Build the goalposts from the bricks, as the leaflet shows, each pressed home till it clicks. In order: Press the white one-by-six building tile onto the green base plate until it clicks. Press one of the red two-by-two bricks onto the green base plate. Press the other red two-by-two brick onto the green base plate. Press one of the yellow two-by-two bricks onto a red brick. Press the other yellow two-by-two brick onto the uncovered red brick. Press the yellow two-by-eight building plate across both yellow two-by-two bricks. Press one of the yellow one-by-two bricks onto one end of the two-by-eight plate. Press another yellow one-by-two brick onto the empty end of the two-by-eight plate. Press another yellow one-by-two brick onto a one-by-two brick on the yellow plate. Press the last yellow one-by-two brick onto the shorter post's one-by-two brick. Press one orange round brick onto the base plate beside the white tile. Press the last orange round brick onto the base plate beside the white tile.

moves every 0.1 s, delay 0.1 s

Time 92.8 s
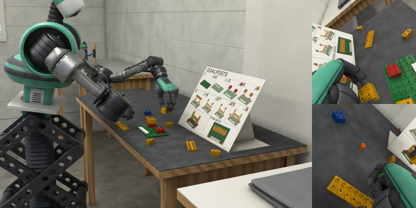C513 R461615669500600499593501538025t517519606i517575608m506544574r490540566l479539560e463575578 L511597658501600501445500583026t516473624i523433625m506433625r490458556l478458551e434576723

L486516463499512500500
L491520476500508500500
L496518489
L499509497
hold
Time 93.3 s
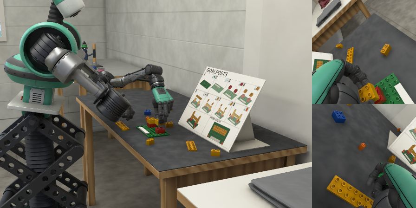C513 R461615669500600499593501538025t517519606i517575608m506544574r490540566l479539560e463575578 L505605642500600500461500592026t516473624i523433625m506433625r490458556l478458551e435579715

hold
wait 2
L500501500499501500500
L500503499499503500500
L500504499499503500500
L499504499
